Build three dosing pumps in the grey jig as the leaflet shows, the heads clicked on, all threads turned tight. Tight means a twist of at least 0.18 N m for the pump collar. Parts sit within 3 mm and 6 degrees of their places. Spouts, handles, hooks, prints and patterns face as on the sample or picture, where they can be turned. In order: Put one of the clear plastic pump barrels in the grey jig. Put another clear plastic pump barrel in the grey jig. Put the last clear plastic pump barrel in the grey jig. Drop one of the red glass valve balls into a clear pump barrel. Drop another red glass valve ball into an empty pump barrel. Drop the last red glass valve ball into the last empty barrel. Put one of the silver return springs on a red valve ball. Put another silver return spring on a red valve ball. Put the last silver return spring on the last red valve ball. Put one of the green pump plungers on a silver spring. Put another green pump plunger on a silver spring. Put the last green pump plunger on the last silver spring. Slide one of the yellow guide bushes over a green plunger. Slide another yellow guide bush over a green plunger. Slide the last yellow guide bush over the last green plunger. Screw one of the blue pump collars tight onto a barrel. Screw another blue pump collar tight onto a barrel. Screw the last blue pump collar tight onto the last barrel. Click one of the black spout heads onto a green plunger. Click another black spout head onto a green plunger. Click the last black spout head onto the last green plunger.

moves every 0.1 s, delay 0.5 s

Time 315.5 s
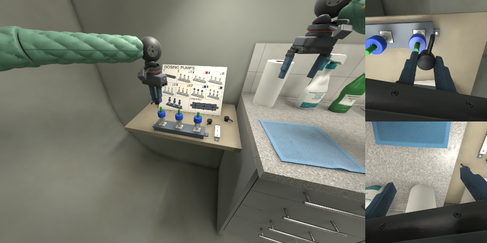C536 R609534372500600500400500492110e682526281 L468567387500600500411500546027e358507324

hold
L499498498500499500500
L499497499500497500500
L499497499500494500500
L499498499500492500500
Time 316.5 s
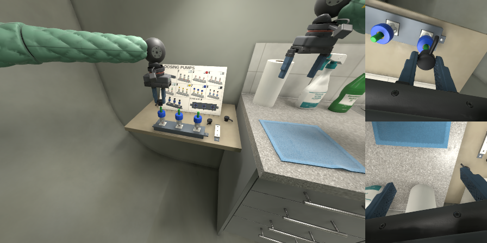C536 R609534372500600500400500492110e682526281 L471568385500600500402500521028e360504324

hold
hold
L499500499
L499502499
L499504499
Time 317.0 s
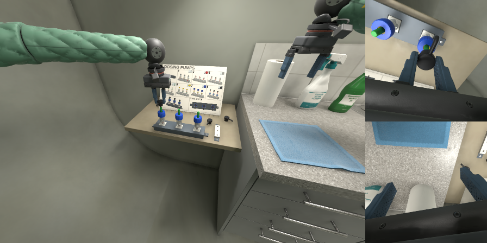C536 R609534372500600500400500492110e682526281 L472568385501600500401501511028e360504324

L499504498
L499504498e504501504
L499502499
L499500499
L499500499
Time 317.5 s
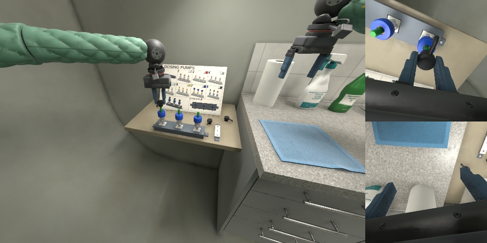C536 R609534372500600500400500492110e682526281 L472569385500600500401500510028e360504324

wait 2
L499502499
L499505499
L499507499
L499509499
L499510499
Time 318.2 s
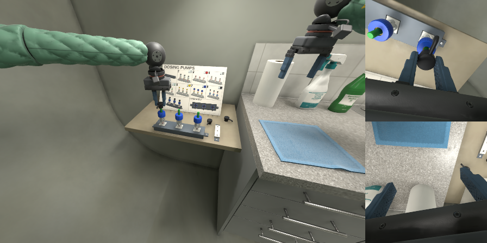C536 R609534372500600500400500492110e682526281 L471571385500600500401500510028e360504324

L499512499
L499513499
L499512499500500500500
L499511498
hold
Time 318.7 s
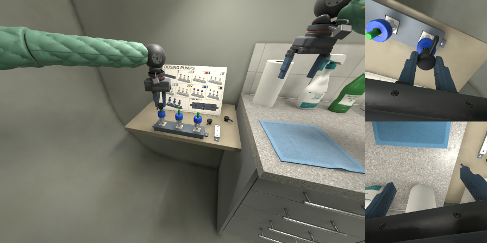C535 R609534372500600500400500492110e682526281 L471573385501600500401501510028e360505325

hold
L499505499
L499500499499500500512
L499499498
L499499498
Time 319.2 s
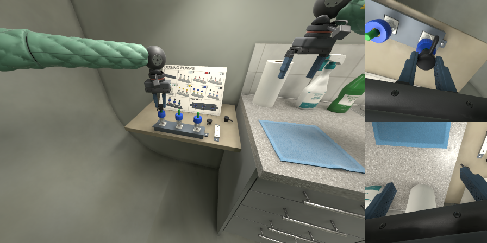C535 R609535372500600500400500492110e682526282 L471574386500600501401500510028e360506326

L499498498501500500500
L499496498
L499490498
L501484499500500500506e507494502
L507481501e513491505
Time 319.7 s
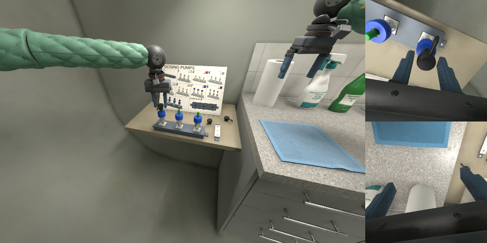C536 R609534372500600500400500492110e682526281 L471574385500600499401500510040e360506325

L516482502
L529491503
L539503505
L545511507e542502527
L547514507e545502527
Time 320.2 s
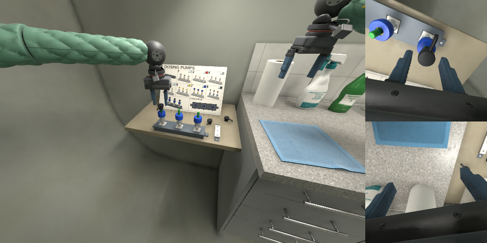C536 R609534372500600500400500492110e682526281 L472569385500600500401500510046e360504324

L548515506e546506527
L548515506e547509526
L547515506e547511524
L547516506e548512522
L546517506e548513520
